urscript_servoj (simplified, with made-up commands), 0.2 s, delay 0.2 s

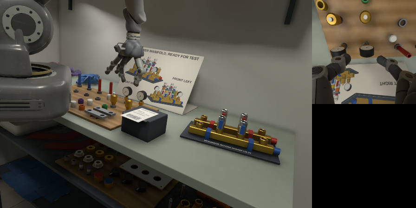R joints -21 32 34 106 -38 58 -70, 413 392 129, 0 0 -100, -51 86 0, 60, tips 0 -43 176, 30 125 157, 0 40 178, -30 125 157. Torso joints 755. Camera 172 -561 330, 36 88 -30, 93 -34 12
servoj([-0.3642, 0.5534, 0.5947, 1.8446, -0.6688, 1.0092, -1.2263])
rq_move(155)
set_thumb([0.000, -0.043, 0.176])
set_index([0.030, 0.125, 0.157])
set_middle([0.000, 0.040, 0.178])
set_ring([-0.030, 0.125, 0.157])
set_torso([0.755])

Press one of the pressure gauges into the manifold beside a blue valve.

servoj([-0.3832, 0.5699, 0.5919, 1.8449, -0.6727, 0.9892, -1.1991])
set_thumb([0.000, -0.042, 0.175])
set_index([0.030, 0.125, 0.156])
set_middle([0.000, 0.041, 0.178])
